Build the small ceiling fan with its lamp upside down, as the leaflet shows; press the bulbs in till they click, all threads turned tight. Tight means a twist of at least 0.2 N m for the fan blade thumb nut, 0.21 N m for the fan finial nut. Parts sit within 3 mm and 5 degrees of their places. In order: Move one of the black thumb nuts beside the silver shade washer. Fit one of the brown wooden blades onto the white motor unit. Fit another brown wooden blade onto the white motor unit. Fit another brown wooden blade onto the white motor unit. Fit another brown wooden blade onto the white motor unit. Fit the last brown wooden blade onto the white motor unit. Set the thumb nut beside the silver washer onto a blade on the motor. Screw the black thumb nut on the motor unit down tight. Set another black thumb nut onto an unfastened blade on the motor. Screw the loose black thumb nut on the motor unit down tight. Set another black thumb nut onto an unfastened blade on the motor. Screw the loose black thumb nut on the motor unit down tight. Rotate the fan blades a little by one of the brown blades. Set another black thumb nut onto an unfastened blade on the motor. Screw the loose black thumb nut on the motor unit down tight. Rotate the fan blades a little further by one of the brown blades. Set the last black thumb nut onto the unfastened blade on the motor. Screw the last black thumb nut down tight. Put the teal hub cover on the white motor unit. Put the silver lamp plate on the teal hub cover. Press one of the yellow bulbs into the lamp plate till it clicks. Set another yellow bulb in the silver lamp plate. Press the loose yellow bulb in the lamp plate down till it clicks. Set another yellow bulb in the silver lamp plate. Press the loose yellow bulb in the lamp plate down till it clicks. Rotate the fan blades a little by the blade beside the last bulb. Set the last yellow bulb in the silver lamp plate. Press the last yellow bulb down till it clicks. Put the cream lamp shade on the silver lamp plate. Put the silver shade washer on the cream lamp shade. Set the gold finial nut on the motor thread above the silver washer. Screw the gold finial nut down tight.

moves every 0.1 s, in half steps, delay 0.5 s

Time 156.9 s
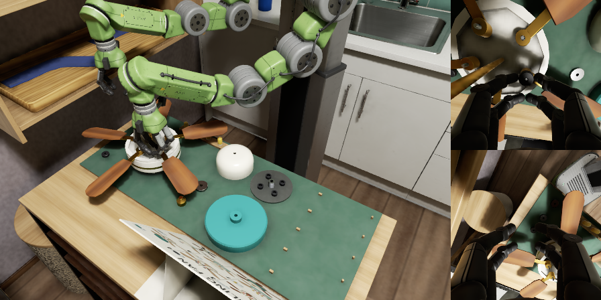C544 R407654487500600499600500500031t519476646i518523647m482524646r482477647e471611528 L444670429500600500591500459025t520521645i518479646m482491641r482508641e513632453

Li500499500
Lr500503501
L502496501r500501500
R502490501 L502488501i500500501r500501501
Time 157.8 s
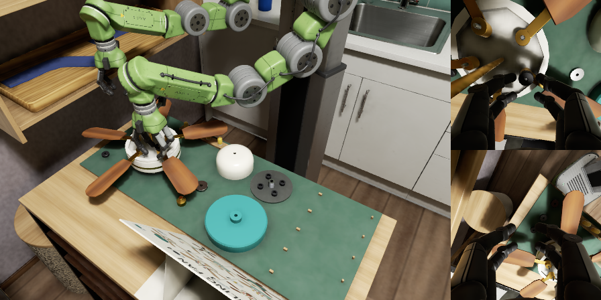C544 R407654487500600499600500500031t519476646i518523647m482524646r482477647e470611527 L444670429500600500591500459031t519523646i518476646m482477646r482523646e513632453

R527560497502426501500 L565478436
R528574495501416503500e522546506 L578494420
R528582495500412500500 L585504412
R527580497500414500500 L586508411
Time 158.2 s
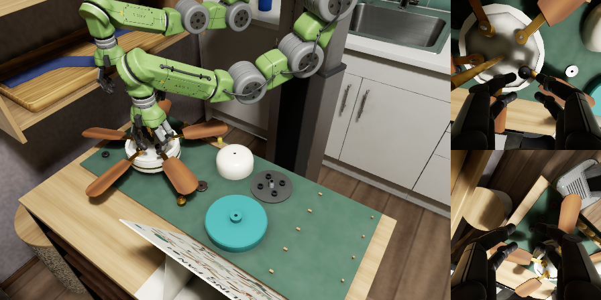C544 R408652487500600499600500509031t519476646i518523647m482524646r482477647e471610528 L445663428500600500591500459031t519523646i518476647m482477646r482524647e513628452

R524572498499424502500 L586508411
R522562499499434502500 L587510409
R517544498500452500500 L587508412
R512526500500470500500 L586508413
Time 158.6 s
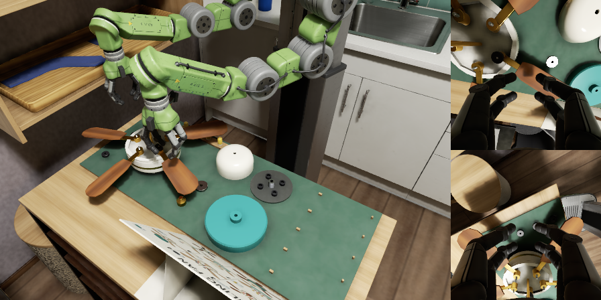C544 R413663487500600500582500557031t519476646i518523647m482524646r482477647e475616529 L458658415500600500591500459031t519523646i518476647m482477646r482524647e522624448

R506512501500486500500 L578508420
L564506433
L547504453
L530500471
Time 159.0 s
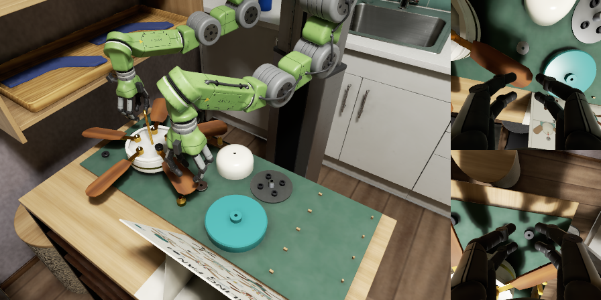C544 R418680486500600500537500593031t519476646i518523647m482524646r482477647e480622531 L476660395500600500591501459031t519523646i518476647m482477646r482524647e531625442

L516500488
hold
hold
hold
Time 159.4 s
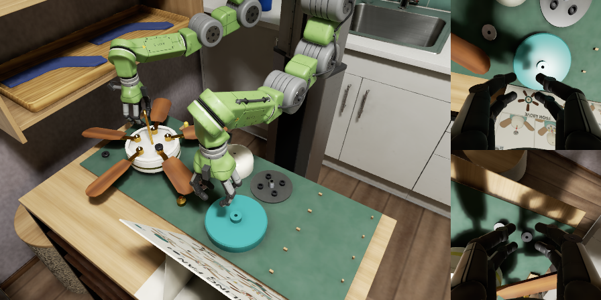C544 R419683485500600501523499597031t519476646i518523647m482524646r482477647e481624531 L491662379500600500591500459031t519523646i518476647m482477646r482524647e537625435

hold
hold
R501500503 L500498504
hold
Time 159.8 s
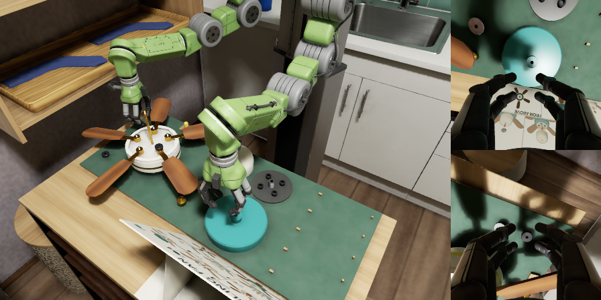C544 R419683485500600501523499597031t519476646i518523647m482524646r482477647e481624531 L496662373500600500591500459031t519523646i518476647m482477646r482524647e539625433

hold
R501498503 L501498503
hold
R501500503
R501504503499498502500
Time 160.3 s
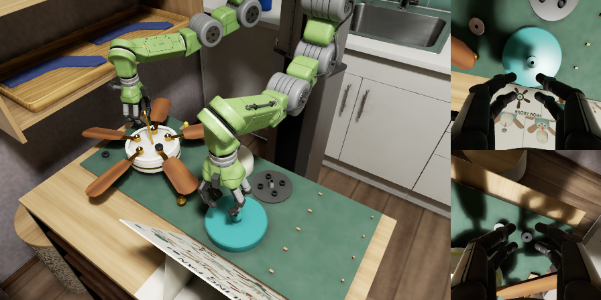C544 R419683486500600501524499597031t519476646i518523647m482524646r482477647e481624531 L496662374500600500591500459031t519523646i518476647m482477646r482524647e539625433

R501510503
R501522503
R499530502498500499500
R499526502
R501518503
R501510503
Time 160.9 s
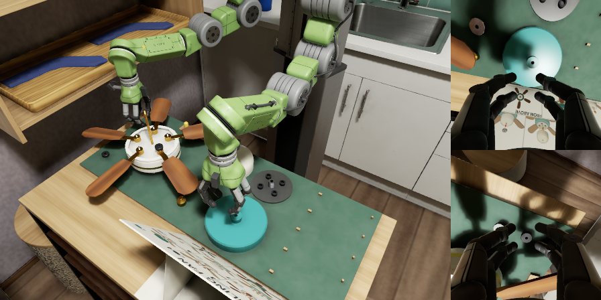C544 R419684486500600500523500597031t519476646i518523647m482524646r482477647e481624531 L496662374500600500591500459031t519523646i518476647m482477646r482524647e539625433

hold
hold
Rt500502500i500496500m500498500r500503500
Rt500504500i500494500m500495500r500505500
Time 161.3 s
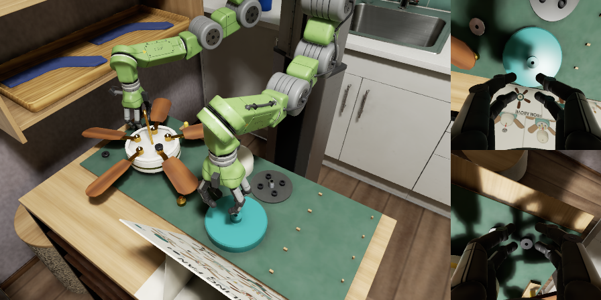C544 R419689486500600500523500597031t519476646i518523647m482524646r482477647e481626531 L496662374500600500591500459031t519523646i518476647m482477646r482524647e539625433

Rt500504500
Rt500504500i500494500m500495500r500505500
Rt500504500i500494500m500495500r500505500
Rt500504500i500494500m500501500r500501500
Rt500504501i500494500m500501500r500499500
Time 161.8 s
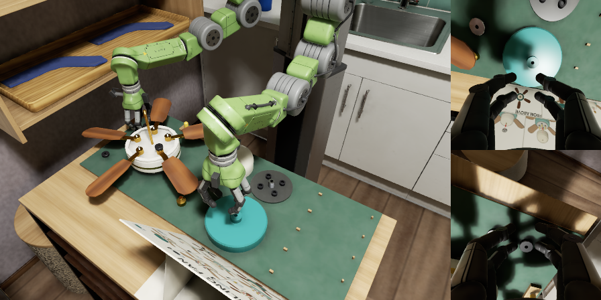C544 R418691486500600500523500597030t519477646i518523647m482523646r482477647e481627532 L496662374500600500591500459031t519523646i518476647m482477646r482524647e539625433

Rt500504500i500494499
Rt500505500i500494500m500499500
Rt500506500i500494500
Rt500505500r500501500
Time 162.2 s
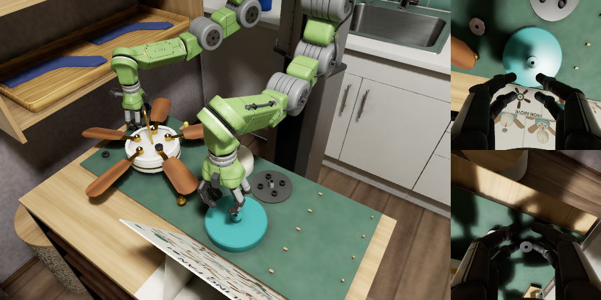C544 R418691486500600500523500597017t519482646i518515647m482519647r482482647e481627532 L496662374500600500591500459031t519523646i518476647m482477646r482524647e539625433

Rt500505500
Rt500502499i500498499m500498499r500502499
Rt500504497i500492496m500492497r500508497
Rt500504497i500491496m500491497r500509497
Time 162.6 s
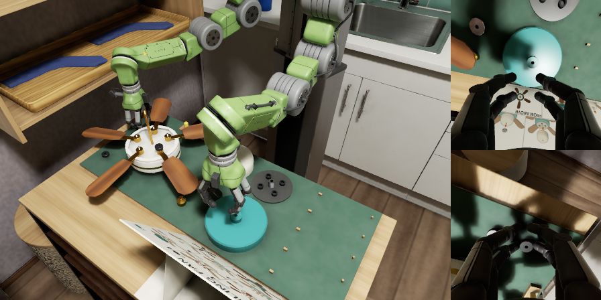C544 R418691486500600500523500597005t519487647i518509647m482520647r482481647e481627532 L496662374500600500591500459031t519523646i518476647m482477646r482524647e539625433

Rt500503499i500494498m500494499r500506499
Ri500495498m500495499r500505499
hold
Rr500505498
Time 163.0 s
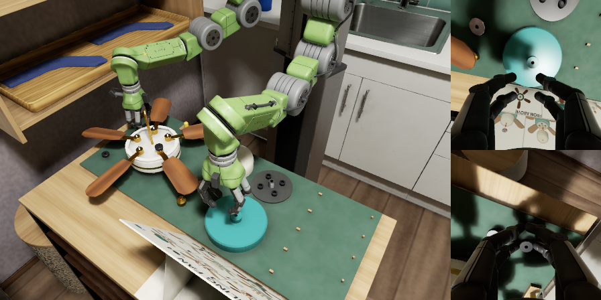C544 R418691486500600500523500597000t519492647i518506647m482520647r482481647e481627532 L496662374500600500591500459031t519523646i518476647m482477646r482524647e539625433

hold
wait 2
Rt500503499i500496498
hold
hold
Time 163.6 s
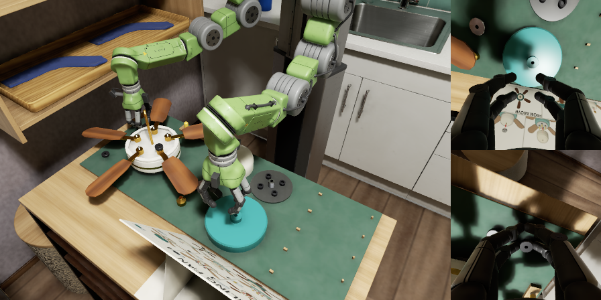C544 R418691486500600500523500597000t519492647i518504647m482519647r482482647e481627532 L496662374500600500591500459031t519523646i518476647m482477646r482524647e539625433

Rt500502498
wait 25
Ri500497498
hold
hold
hold
hold
R502492501
R502484501
R500470493
R497454482500502500500
R496438468500506500500
